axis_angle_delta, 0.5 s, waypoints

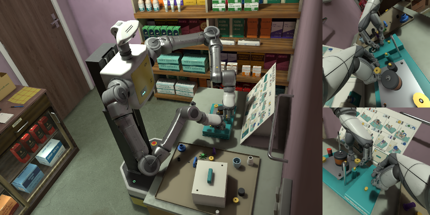R 545 -35 62, 4 29 -95, 97 24 11, 5, tips 17 40 134, 26 61 136, 7 61 135, -11 43 71. L 575 75 51, -1 0 -100, -23 97 0, 21, tips 16 -34 135, 25 -72 136, 6 -70 136, -11 -43 71. Base. Camera 832 -1060 1168, -39 65 -65, 91 37 -18

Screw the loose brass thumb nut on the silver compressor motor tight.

right position: -0.1 0.0 -1.7; rotation: -0.08 1.00 -0.05 1.6; gripper: 1.4; thumb: 0.0 -0.1 0.0; index: 0.0 0.0 0.0; middle: 0.0 1.4 0.8; ring: 0.0 0.0 -0.1
left position: 0.2 0.0 -0.2; rotation: 0.00 -0.01 -1.00 27.6; gripper: 0.3; thumb: 0.0 -0.9 -0.3; index: -0.1 0.7 -0.2; middle: 0.0 0.5 -0.2; ring: 0.0 0.0 -0.4
base: 0.0 0.0 0.0
